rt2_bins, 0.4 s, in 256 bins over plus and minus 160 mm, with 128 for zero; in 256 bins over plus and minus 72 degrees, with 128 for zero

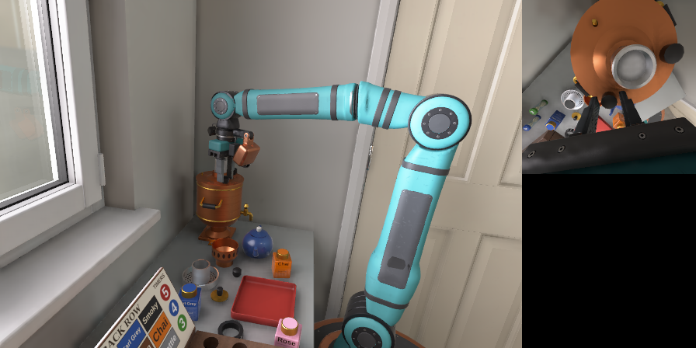R 556 100 244, 0 0 -100, 0 -100 0, 35. Camera -66 806 558, 54 -79 -30, -81 -58 8

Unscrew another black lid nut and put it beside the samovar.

0 127 128 128 128 128 116 175
